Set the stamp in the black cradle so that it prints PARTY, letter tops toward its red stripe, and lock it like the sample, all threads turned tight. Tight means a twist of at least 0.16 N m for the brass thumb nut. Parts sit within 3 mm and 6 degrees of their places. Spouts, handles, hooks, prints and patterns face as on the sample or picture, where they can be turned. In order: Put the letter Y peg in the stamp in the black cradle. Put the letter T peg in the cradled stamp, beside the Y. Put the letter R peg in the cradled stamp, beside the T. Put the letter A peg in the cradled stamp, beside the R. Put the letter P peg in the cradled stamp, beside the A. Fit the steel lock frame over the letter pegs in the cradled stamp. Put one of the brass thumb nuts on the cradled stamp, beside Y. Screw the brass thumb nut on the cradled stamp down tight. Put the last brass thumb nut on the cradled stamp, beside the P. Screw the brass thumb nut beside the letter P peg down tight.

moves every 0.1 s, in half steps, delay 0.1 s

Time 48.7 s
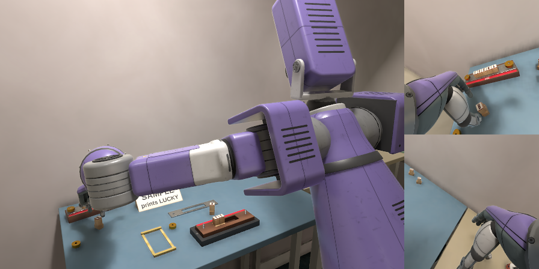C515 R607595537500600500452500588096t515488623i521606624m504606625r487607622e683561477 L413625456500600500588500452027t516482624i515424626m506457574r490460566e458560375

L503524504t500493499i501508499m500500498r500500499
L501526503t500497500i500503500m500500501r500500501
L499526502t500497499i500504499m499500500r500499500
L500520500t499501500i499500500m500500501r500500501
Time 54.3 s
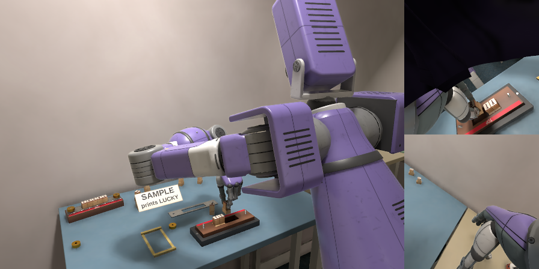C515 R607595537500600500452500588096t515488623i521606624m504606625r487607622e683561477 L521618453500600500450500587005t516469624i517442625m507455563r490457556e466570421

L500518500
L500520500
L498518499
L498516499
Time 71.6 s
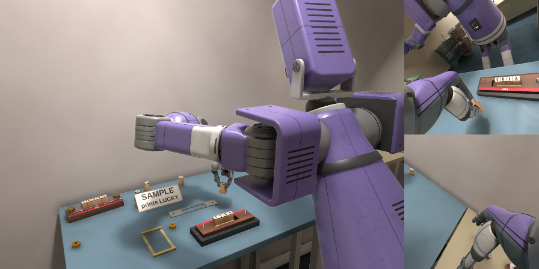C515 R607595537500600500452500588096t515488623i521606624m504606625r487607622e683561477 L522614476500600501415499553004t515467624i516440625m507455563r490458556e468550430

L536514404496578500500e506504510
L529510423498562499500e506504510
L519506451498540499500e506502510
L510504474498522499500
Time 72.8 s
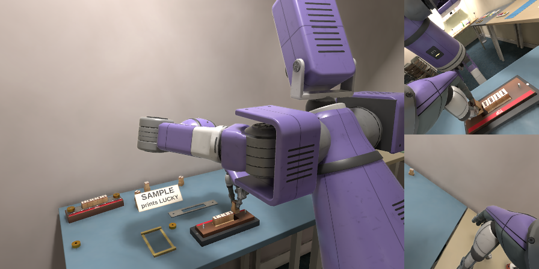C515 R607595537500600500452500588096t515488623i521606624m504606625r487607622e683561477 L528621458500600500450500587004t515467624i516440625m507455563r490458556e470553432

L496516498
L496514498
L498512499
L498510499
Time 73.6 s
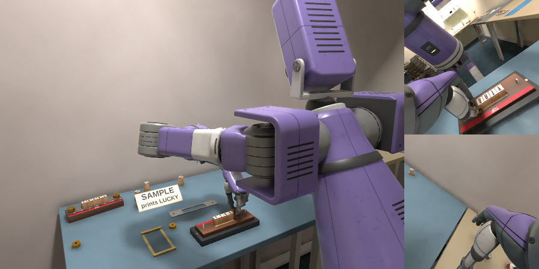C515 R607595537500600500452500588096t515488623i521606624m504606625r487607622e683561477 L528626458500600500450500587004t515467624i516440625m507455563r490458556e470557432

L500512500e503500504
L500508500
L500504500
hold
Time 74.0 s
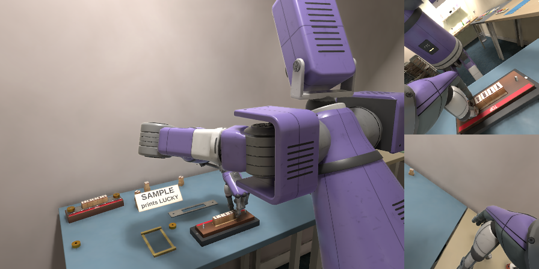C515 R607595537500600500452500588096t515488623i521606624m504606625r487607622e683561477 L528628458500600500450500587004t515467624i516440625m507455563r490458556e470557433

hold
Lt501492498i501508498
L500502500t500497499i500503499
Lt500501500i500499500
Lt500501500
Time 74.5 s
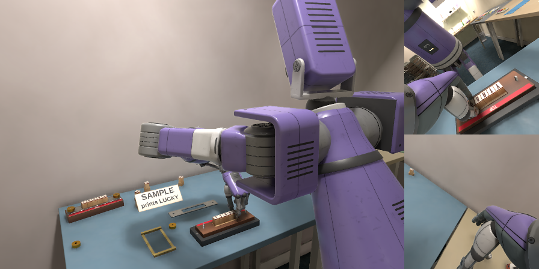C515 R607595537500600500452500588096t515488623i521606624m504606625r487607622e683561477 L528628458500600500450500587006t515468624i516439625m507455563r490458556e470557433

Lt500502500i500498500
L500500500t500499500i500500499
L500490500t500503500i500497500
L500476500t500508500i499492500m500502503r500501504
L500456500t500513500i499487501m500503505r500501505
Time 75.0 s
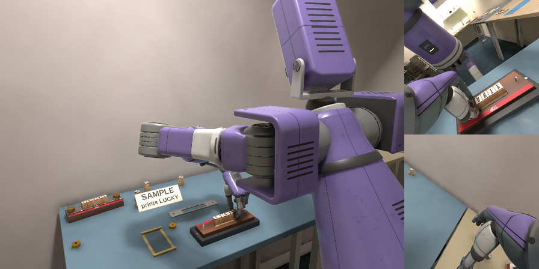C515 R607595537500600500452500588096t515488623i521606624m504606625r487607622e683561477 L528626458500600500450500587011t515472624i515435625m507456564r490458556e470556432

L500442500m500501509r500501505
L500452500i500494500r500501506e498470499
L500472500m499499505r500501505
L500486500m499499503r500501504
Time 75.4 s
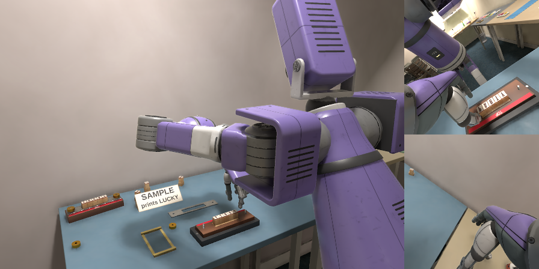C515 R607595537500600500452500588096t515488623i521606624m504606625r487607622e683561477 L528617458500600501450500587026t515482624i515425626m507457572r490459563e469551431

L500496500
Lm500500501
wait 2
L500500500t500503501i500496501
Lt500512501i500486501
Lt500522500i500478500
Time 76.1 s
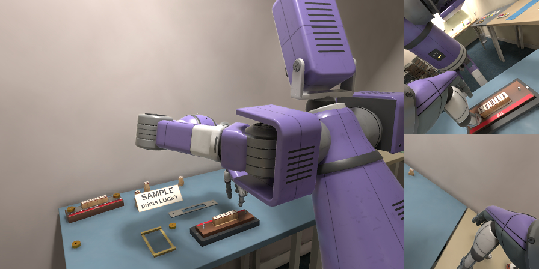C515 R607595537500600500452500588096t515488623i521606624m504606625r487607622e683561477 L528616458500600500450500587030t515484625i515422626m506457574r490460566e469550431

Lt500525498i500476497
Lt500519497
hold
hold
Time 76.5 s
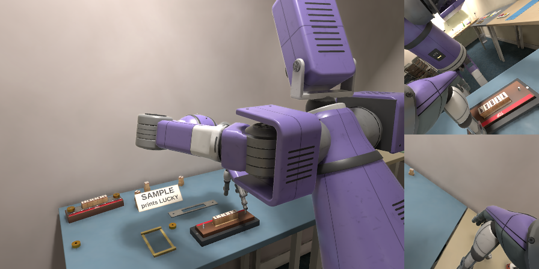C515 R607595537500600500452500588096t515488623i521606624m504606625r487607622e683561477 L528616458500600500450500587069t515510623i515396624m506457574r490460566e469550431

hold
hold
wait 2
L496500503t500490502i500511502
L487500509t500484502i500516500
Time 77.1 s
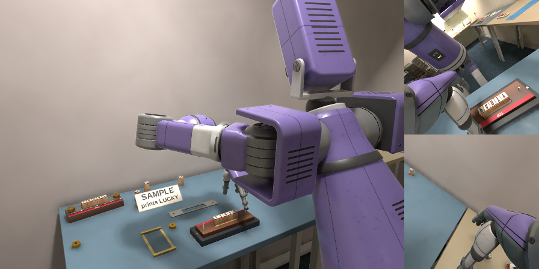C515 R607595537500600500452500588096t515488623i521606624m504606625r487607622e683561477 L527616458500600500450500587069t515510623i515397624m506457574r490460566e469550431

L467500522t500484498i500516495
L450500536t500488493i500513488
L430500551500502500500t500489486i501511484e500496500
L416500560t501490485i500504492e506496510
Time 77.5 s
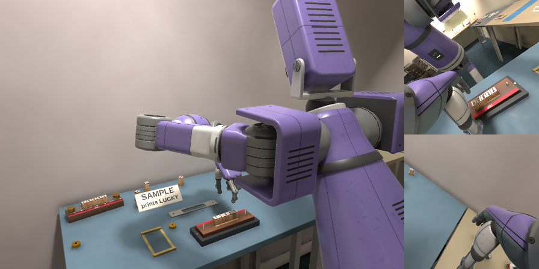C515 R607595537500600500452500588096t515488623i521606624m504606625r487607622e683561477 L517616466501600500450500587038t515491617i515419613m506457574r490460566e469550431

L410500564499502502500t501495491i501503494e512496517
L412504565t500499498i500501500
L420518557t500498500i501504499m500500499r500500499
L427532552502502501500t500499500i500501500m500499500r500500501
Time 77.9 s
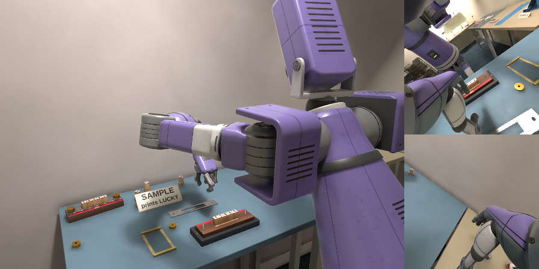C515 R607595537500600500452500588096t515488623i521606624m504606625r487607622e683561477 L498617479501600499451501587031t516485609i516422609m506457574r490460565e472552436

L449550538t500496499i500502499m500500499r500500499
L469564523t500495498i500504498m500500497r500500497
L487564509t500494498i500505498r500500497e518528517
L496554503t500502499i500498500m500500502r500500502
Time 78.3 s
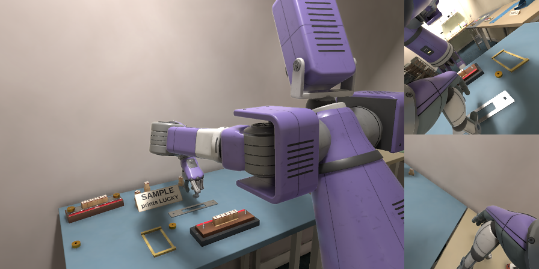C515 R607595537500600500452500588096t515488623i521606624m504606625r487607622e683561477 L490630485501600499452501587024t516480607i516427607m506456571r490460563e477559441

L502536501m500500503r500500503
L500520500t500504500
hold
L500502500
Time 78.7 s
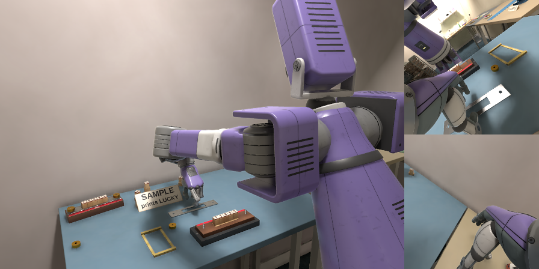C515 R607595537500600500452500588096t515488623i521606624m504606625r487607622e683561477 L490635485500600500452500588029t516484607i516423608m506456574r490460566e478562441

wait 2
L500504500
L500510500
L500516500
L500522500
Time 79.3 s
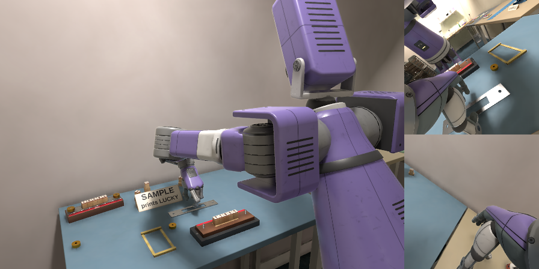C515 R607595537500600500452500588096t515488623i521606624m504606625r487607622e683561477 L490636485500600500452500588029t516484607i516423608m506456574r490460566e479563442

L500522500
L500520500
L500516500
L499512502
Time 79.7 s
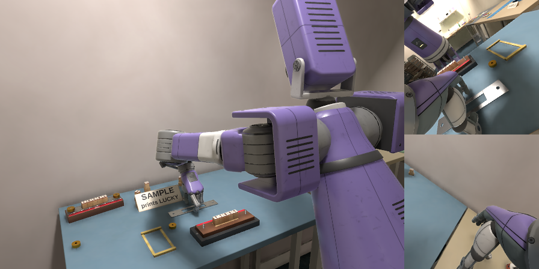C515 R607595537500600500452500588096t515488623i521606624m504606625r487607622e683561477 L490641485500600500452500588029t516484607i516423608m506456574r490460566e480566442

L500508500
L500504500
hold
Li500499500
hold
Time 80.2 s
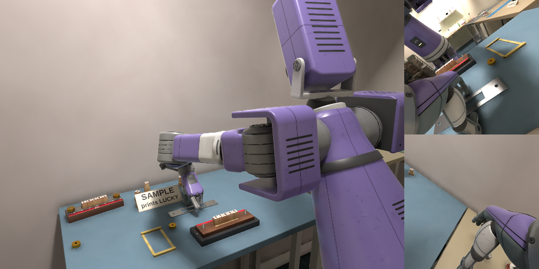C515 R607595537500600500452500588096t515488623i521606624m504606625r487607622e683561477 L490642485500600500452500588029t516484607i516422608m506456574r490460566e481566443

hold
Lt501494499i500505500
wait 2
Li500505500
Lt500499500i500505500
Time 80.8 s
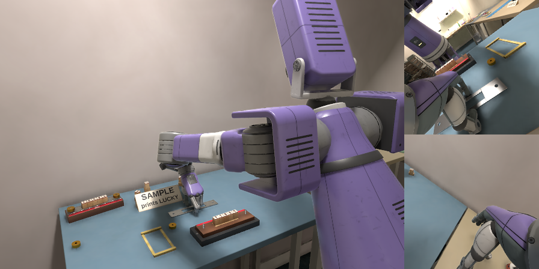C515 R607595537500600500452500588096t515488623i521606624m504606625r487607622e683561477 L490642485500600500452500588021t517478606i517427607m506456574r490460566e481566443

Lt500501500i501505500
Lt499504500i500502500
Lt500497499i500503499m500500499r500500499
Lm500500498r500499498
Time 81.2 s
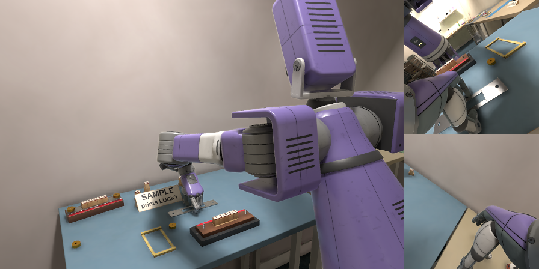C515 R607595537500600500452500588096t515488623i521606624m504606625r487607622e683561477 L490642485500600500452500588020t516479606i517432607m506456574r490460566e481566443

Lm500500497r500500497
Lt501496500i501505499m500500497r500500497
Lt500496499i501506498m500500497r500500497
Lt500495499i501507498m500500497
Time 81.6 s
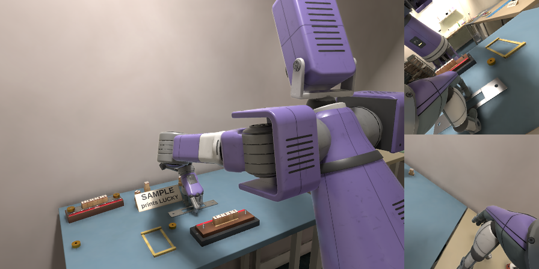C515 R607595537500600500452500588096t515488623i521606624m504606625r487607622e683561477 L490642485500600500452500588019t517477607i517431608m506456570r490460562e481566443

hold
Lt500494498i501508497m500500498r500499498
hold
Lt500492498i502509497m500500498r500499498
hold
Lt500491497i502511496m500499498r500499498
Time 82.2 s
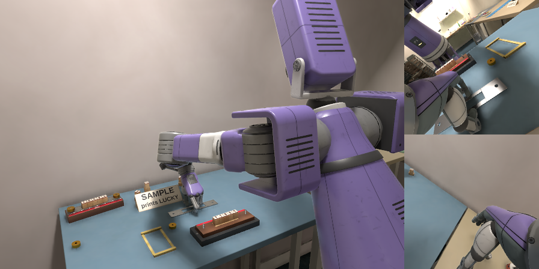C515 R607595537500600500452500588096t515488623i521606624m504606625r487607622e683561477 L490642485500600500452500588019t517477607i517431608m506456567r490458559e481566443

hold
Lt500489496i501512495m500499498
L500500500
hold
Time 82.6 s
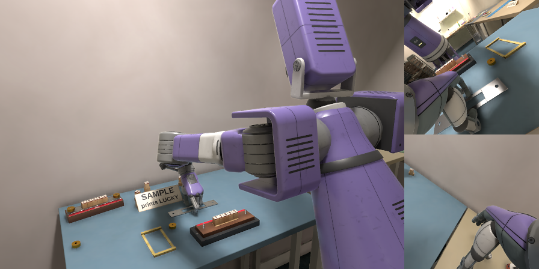C515 R607595537500600500452500588096t515488623i521606624m504606625r487607622e683561477 L490642485500600500452500588019t516477607i517431608m506455565r490457558e481566443

L500492500t501488496m500500499r500500499
L500482500
L500470500
L500460500
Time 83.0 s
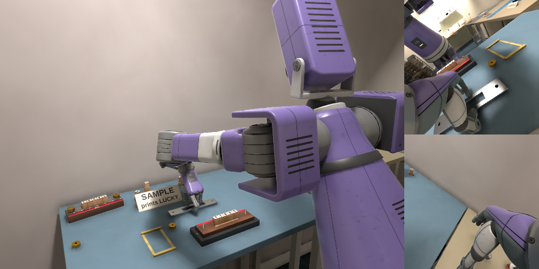C515 R607595537500600500452500588096t515488623i521606624m504606625r487607622e683561477 L490639485500600500452500588019t517477607i517431608m506455564r490457557e479564442

L500450500e486466496
L500446500
L500448500
L500450500
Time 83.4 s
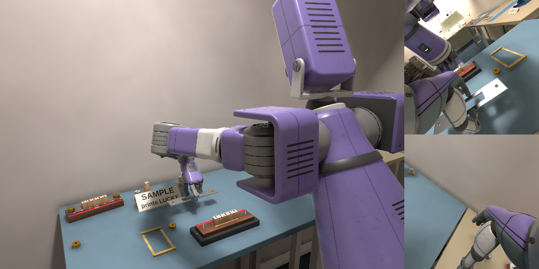C515 R607595537500600500452500588096t515488623i521606624m504606625r487607622e683561477 L490627485500600500452500588019t517477607i517431608m506455563r490457557e477558440

L500456500
L500468500
L500478500
L500488500
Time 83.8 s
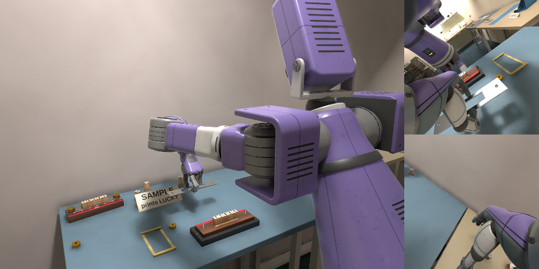C515 R607595537500600500452500588096t515488623i521606624m504606625r487607622e683561477 L490620485500600500452500588019t517477607i517431608m506455563r490457557e475555439

L500494500
hold
hold
hold
B496500500
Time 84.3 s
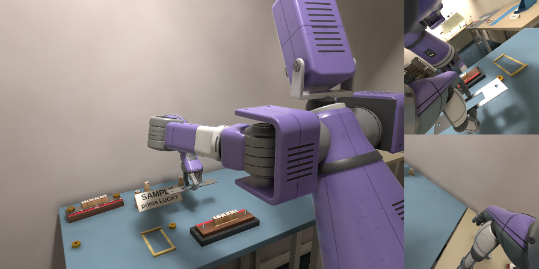C515 R607595537500600500452500588096t515488623i521606624m504606625r487607622e683561477 L490619485500600500452500588019t517477607i517431608m506455563r490457557e475554439

B483499501
B469499501
B460498502
B461498502
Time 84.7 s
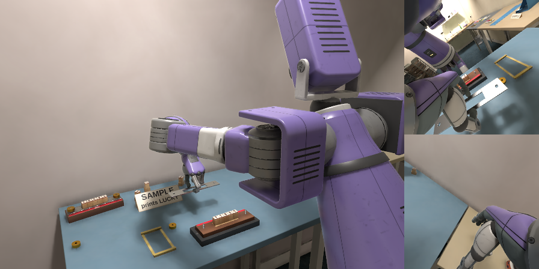C515 R612595529500600500452500587096t515488623i521606624m504606625r487607622e689561468 L494619477500600500451500587019t517477607i517431608m506455563r490457557e481554429

B472499501
hold
hold
Lt499488495i502513495m500500499r500499499
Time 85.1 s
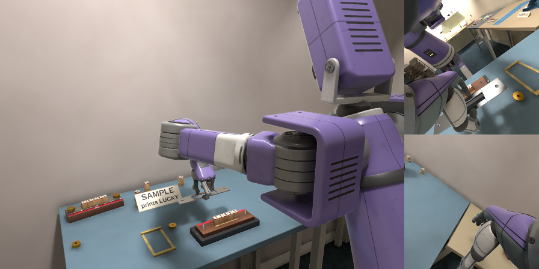C515 R617595520499600500451499587096t515488623i521606624m504606625r487607622e692561461 L500619467500600500451500587019t517477607i517431608m506455563r490457557e485554422

hold
hold
hold
hold
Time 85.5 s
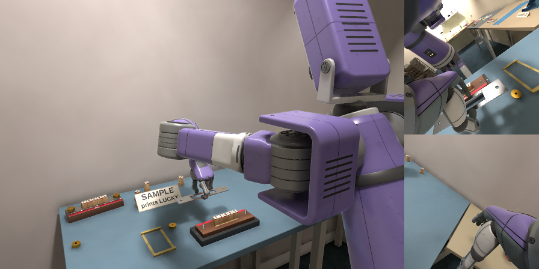C515 R616595521500600500451500587096t515488623i521606624m504606625r487607622e692561462 L499619468500600500451500587019t516477607i517431608m506455563r490457556e485554423

hold
hold
hold
L504500495
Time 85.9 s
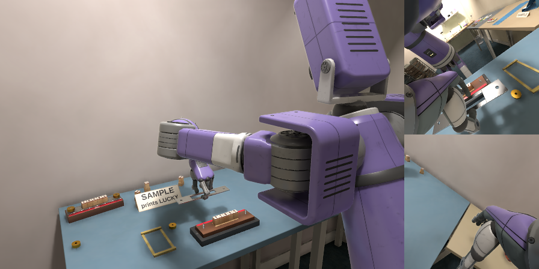C515 R616595521500600500451500587096t515488623i521606624m504606625r487607622e692561462 L499619468500600500451500587019t515477607i517431608m506455563r490456556e485554423

L511500490
L526498477
L542498462
L554500450
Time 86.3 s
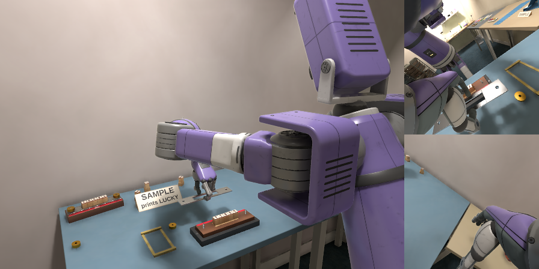C515 R616595521500600500451500587096t515488623i521606624m504606625r487607622e692561462 L503619465500600500451500587019t515477607i517431608m506455563r490457556e482554419

L561500445e479494470
L553500452e484492477
L543504460
L526520477
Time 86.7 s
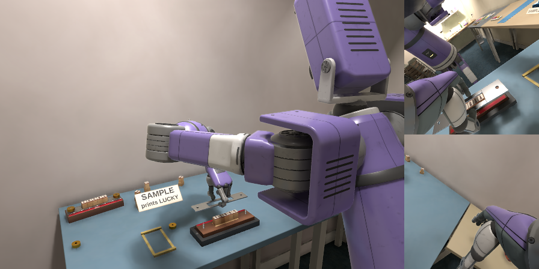C515 R616595521500600500451500587096t515488623i521606624m504606625r487607622e692561462 L515619454500600500451499587019t515477607i517431608m506455563r490457556e478553414

L509532491
L502530496
L500518500
L502510501
